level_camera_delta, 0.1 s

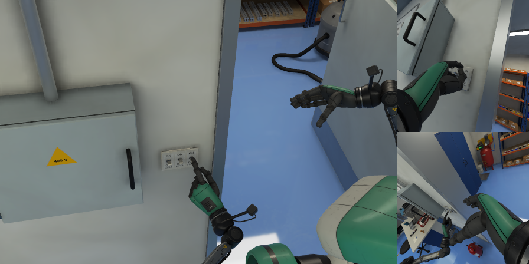R 326 831 951, -79 44 -42, -43 7 90, 96, tips 15 -12 123, 21 106 124, 4 106 125, -13 107 122, -28 104 102. L 47 1078 929, -8 15 99, 71 70 -5, 0, tips 33 -78 95, 29 -110 121, 5 -40 64, -10 -38 59, -22 -38 55. Camera 2251, 2 69 72, 100 -3 0

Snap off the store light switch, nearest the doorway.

R500500501 L497504515t500500501i500500500m500500500r500499500l500500500
